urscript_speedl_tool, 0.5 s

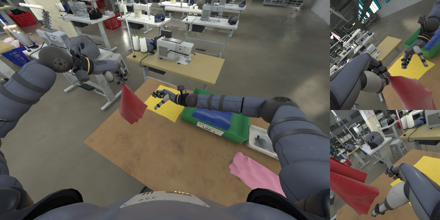R -60 482 446, -89 42 -19, -21 0 98, 95, tips 15 -8 124, 21 102 125, 4 102 125, -13 102 122, -28 101 104. L -200 324 416, 20 96 19, -68 28 -68, 0, tips 15 -45 122, 21 -58 125, 4 -56 123, -12 -55 122, -28 -57 109. Base. Head 0 52. Camera 666, 0 79 61, 100 0 0

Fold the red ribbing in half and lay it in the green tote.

speedl(in_tool([0.000, 0.009, 0.018, 0.09, 0.00, -0.04]), a=5) # right
rq_move(7) # right
set_thumb([0.000, 0.002, 0.000]) # right
set_index([0.000, -0.004, 0.000]) # right
set_middle([0.000, 0.000, 0.000]) # right
set_ring([0.000, -0.002, 0.000]) # right
set_little([0.000, 0.000, 0.000]) # right
speedl(in_tool([0.000, 0.000, 0.000, 0.00, 0.00, 0.00]), a=5) # left
rq_move(255) # left
set_thumb([0.000, 0.000, 0.000]) # left
set_index([0.000, 0.000, 0.000]) # left
set_middle([0.000, 0.000, 0.000]) # left
set_ring([0.000, 0.000, 0.000]) # left
set_little([0.000, 0.000, 0.000]) # left
set_base([0.000, 0.000, 0.000])
set_head([0.00, 0.00])
